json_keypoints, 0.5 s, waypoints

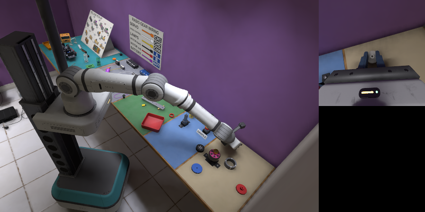R 905 0 24, 55 38 -75, 57 -82 1, 21. Base. Camera 527 -692 853, -5 74 -67, 99 13 7
{"arm": {"points": [839.0, -44.8, 113.5, 893.0, 17.3, 23.7, 916.8, -16.7, 24.1]}, "base": [0.0, 0.0, 0.000]}

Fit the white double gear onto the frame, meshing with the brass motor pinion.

{"arm": {"points": [839.7, -44.6, 113.7, 897.6, 12.0, 24.0, 913.7, -11.1, 24.3]}, "base": [0.1, 0.0, 0.000]}
